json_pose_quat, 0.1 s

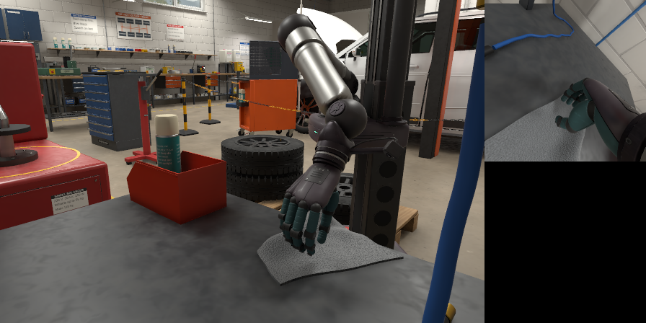R 286 640 52, 2 -1 -100, 67 74 1, 34, tips 15 22 125, 21 71 125, 4 72 126, -12 72 121, -28 74 109. Camera 430 1182 346, -3 -97 -26, -100 3 0
{"arm": {"position": [0.286, 0.640, 0.052], "rotation": [0.013, 0.359, 0.933, 0.001], "gripper": 0.034, "thumb": [0.015, 0.022, 0.125], "index": [0.021, 0.071, 0.125], "middle": [0.004, 0.072, 0.126], "ring": [-0.012, 0.072, 0.121], "little": [-0.028, 0.074, 0.109]}}

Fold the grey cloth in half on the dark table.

{"arm": {"position": [0.256, 0.630, 0.051], "rotation": [0.016, 0.259, 0.966, -0.001], "gripper": 0.035}}
